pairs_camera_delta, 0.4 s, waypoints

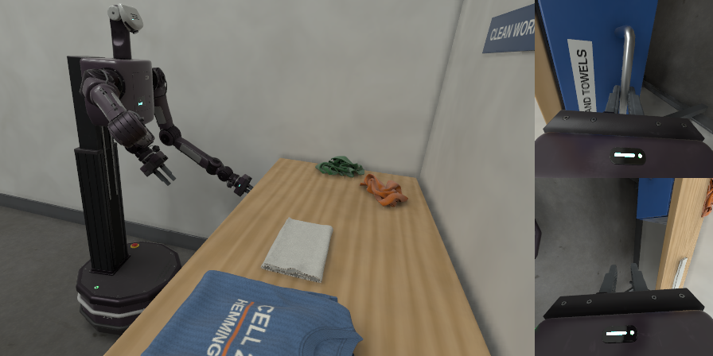R -415 10 1390, 66 73 18, 74 -59 -32, 24. L -50 91 1718, 84 54 -8, -46 78 43, 14. Base. Camera 1372, 7 -93 -36

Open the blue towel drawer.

R: position x=-1 y=+0 z=+0 | L: position x=-152 y=-25 z=+36 rotation rx=+0.5 ry=-0.1 rz=+0.1 grip=-14 | base forward=+0 left=+0 turn_left=+0.0
